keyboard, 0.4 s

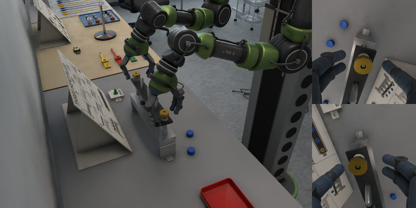R -93 566 967, 0 100 0, 98 0 22, 63, tips 0 -42 146, 12 38 146, -12 38 146. L 0 566 720, 0 100 0, -84 0 -54, 60, tips 0 39 145, 12 -38 147, -12 -38 147. Base. Camera 1549, -3 59 80, 100 5 0

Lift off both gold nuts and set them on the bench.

R> a3 w3 x3 thumb 0 3 0 L> w1
